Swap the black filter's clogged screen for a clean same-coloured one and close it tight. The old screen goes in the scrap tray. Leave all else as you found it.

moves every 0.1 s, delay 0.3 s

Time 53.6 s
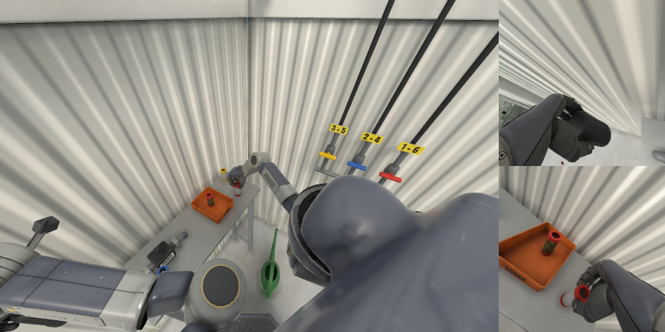C543 R484661387500600500412500547024t515529624i521567625m504569625r488561622l472564609e547623312 L385617262500600500599500517047t515483624i521421625m504422626r487429621l472426609e486588261

R495448493500499500500
R485457482500497500500
R472479467500495500500
R463495456499493499500e491506497
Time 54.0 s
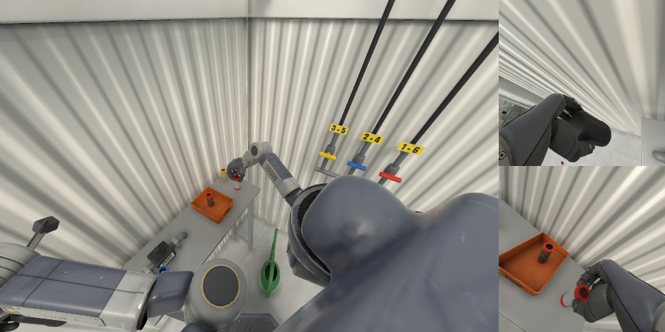C543 R483646386500600500412500547024t515529624i521567625m503569625r488561622l472564609e549619316 L385617262500600500599500517047t516484624i521421625m504422625r487429621l472426609e486588261

R460500452500492500500e489507496
R460500453500493500500e487507496
R460500453500493500500e484506498
R461499453500493500500e483504501
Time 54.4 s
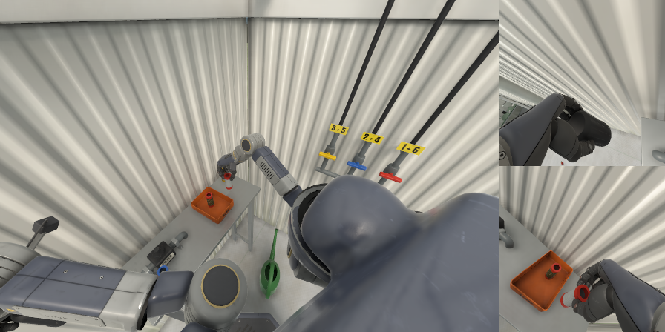C543 R473635374500600500409500541024t515529624i521567625m503569625r488561622l472564609e547618318 L385617262500600500599500517047t516484624i521421625m504422625r487429621l472426609e486588261

R461500453499493500500e482502502
R460500453500492500500e479500503 Lt501469492
R460500453500492501500e477499504
R461499453500493501500t501519494m501492497e475498506
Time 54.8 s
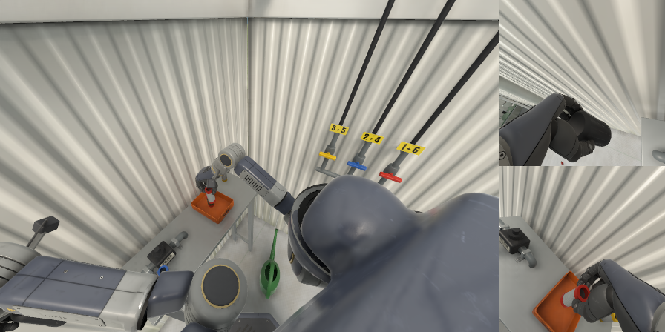C543 R456635354500600500405500531024t515529624i521567625m503569625r488561622l472564609e541621317 L385616262500600500599500517047t516484624i521421625m504422625r487429621l472426609e486587261

R461499453500493500500
R461499454500493500500
R461500454500493501500
R465500458500493501500
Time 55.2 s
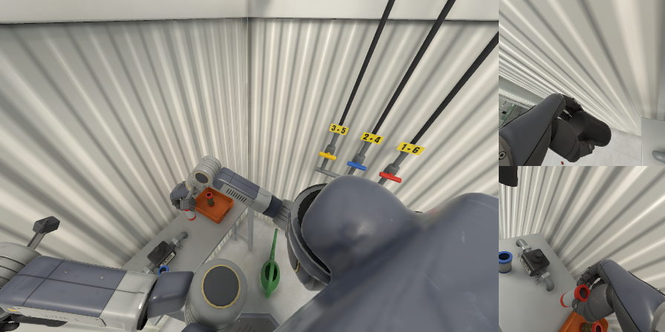C543 R438636334500600500402500520024t515529624i521567625m504569625r488561622l472564609e531620319 L385617262500600500599500517047t515484624i521421625m504422625r487429621l472426609e486588261

R470500464500494500500e472491504
R478502473500496500500
R487506483
R495507492500499501500
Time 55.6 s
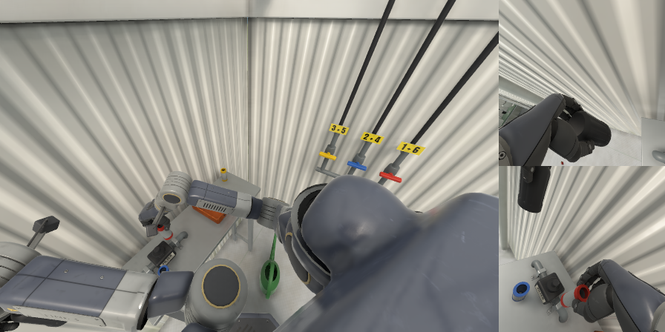C543 R422636315500600500400500509024t515528624i521566625m504569625r488561622l472564609e518618320 L385617262500600500599500517047t515484624i521421625m504422625r487429621l472426609e486588261

hold
hold
hold
hold
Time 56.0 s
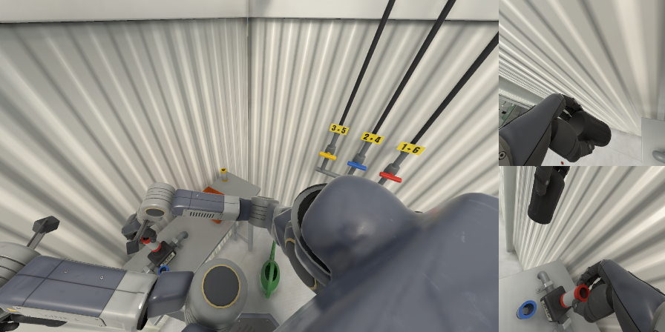C543 R415638307500600500400500505024t515528624i521566625m504569625r488561622l472564609e512617320 L385617262500600500599500517047t515484624i521421625m504422625r487429621l472426609e486588261

hold
hold
R501500499
hold
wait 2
